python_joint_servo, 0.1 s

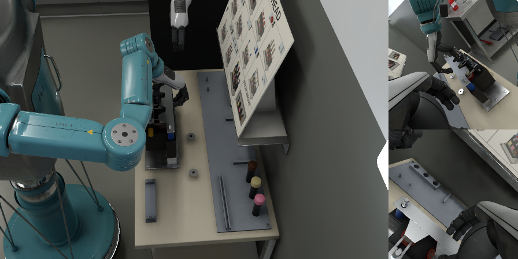R joints 83 11 -81 101 51 -96 87, 464 22 167, -18 3 -98, 98 -3 -18, 34, tips 15 22 124, 23 71 125, 6 72 125. L joints 102 51 -97 84 126 -69 -65, 510 226 218, 0 0 -100, 1 100 0, 42, tips 15 -18 124, 24 -75 126, 7 -75 126. Torso joints 311. Base. Camera 447 -846 1075, 7 64 -77, 100 -9 2
right.servo_j([1.455, 0.197, -1.421, 1.767, 0.888, -1.672, 1.516])
right.gripper.move(0.034)
right.move_thumb(0.015, 0.022, 0.124)
right.move_index(0.023, 0.071, 0.125)
right.move_middle(0.006, 0.072, 0.125)
left.servo_j([1.773, 0.887, -1.685, 1.460, 2.205, -1.208, -1.134])
left.gripper.move(0.042)
left.move_thumb(0.015, -0.018, 0.124)
left.move_index(0.024, -0.075, 0.126)
left.move_middle(0.007, -0.075, 0.126)
torso.move(0.311)
base.move(0.000, 0.000, 0.000)

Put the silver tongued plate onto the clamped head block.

right.servo_j([1.455, 0.197, -1.422, 1.767, 0.887, -1.672, 1.516])
right.gripper.move(0.041)
right.move_thumb(0.015, 0.017, 0.124)
right.move_index(0.023, 0.076, 0.125)
right.move_middle(0.006, 0.076, 0.125)
